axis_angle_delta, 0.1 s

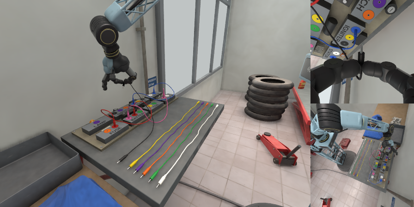R 872 -82 189, 19 -52 -83, 94 33 2, 2, tips 0 -15 158, 30 95 176, 0 10 160, -30 95 176. Base. Camera 416 526 378, 39 -84 -39, -91 -40 -5

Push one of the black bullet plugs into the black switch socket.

position: 2.4 2.1 -0.8; rotation: -0.41 -0.04 -0.91 13.4; gripper: 0.0; thumb: 0.0 1.1 -0.7; index: 0.0 0.0 0.0; middle: 0.0 -1.9 -1.3; ring: 0.0 0.0 0.0
base: 0.0 0.0 0.0
